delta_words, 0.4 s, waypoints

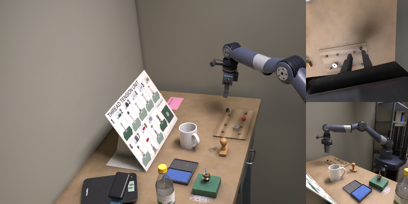R 255 984 1768, -13 99 2, 23 1 97, 30. Camera 1103, -5 49 87, 99 10 0

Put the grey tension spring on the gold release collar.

R right 3 down 65 away 13 tipleft 1
